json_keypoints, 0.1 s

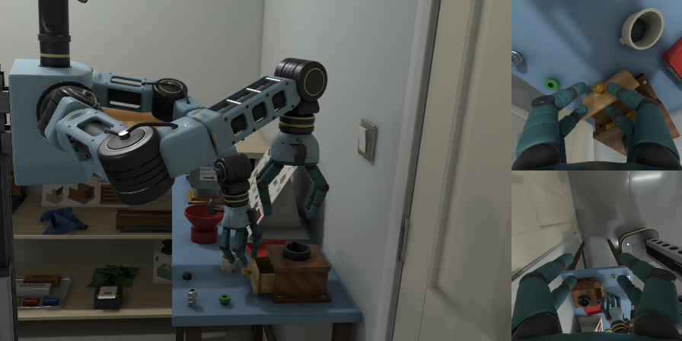R 423 -449 338, 0 0 -100, -95 31 0, 62, tips 19 -39 131, 19 39 131, -19 38 131, -19 -39 131. L 470 -107 88, 14 -7 -99, 79 61 7, 27, tips 19 21 131, 19 -21 131, -19 -21 131, -19 21 131. Base. Camera 25 -1286 653, 35 90 -27, 93 -35 6
{"right": {"points": [423.3, -449.8, 458.3, 462.0, -462.2, 338.2, 384.1, -436.7, 338.5], "thumb": [18.6, -39.1, 131.2], "index": [18.6, 39.0, 131.1], "middle": [-18.6, 38.4, 131.3], "ring": [-18.6, -38.5, 131.3]}, "left": {"points": [453.4, -98.1, 206.9, 488.2, -92.7, 89.9, 451.5, -121.0, 86.9], "thumb": [18.6, 21.3, 131.5], "index": [18.6, -21.4, 131.1], "middle": [-18.6, -20.8, 131.1], "ring": [-18.6, 20.7, 130.8]}, "base": [0.0, 0.0, 0.000]}

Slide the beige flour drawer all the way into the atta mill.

{"right": {"points": [423.4, -449.9, 458.2, 461.6, -462.4, 338.1, 384.5, -437.1, 338.3], "thumb": [18.6, -38.5, 131.2], "index": [18.6, 38.1, 131.1], "middle": [-18.6, 38.8, 131.3], "ring": [-18.6, -38.9, 131.3]}, "left": {"points": [439.5, -95.8, 203.4, 473.7, -85.1, 86.5, 448.7, -124.8, 85.0], "thumb": [18.6, 20.6, 131.2], "index": [18.6, -21.5, 131.0], "middle": [-18.6, -20.9, 131.1], "ring": [-18.6, 21.3, 130.9]}, "base": [-0.1, 0.0, 0.000]}
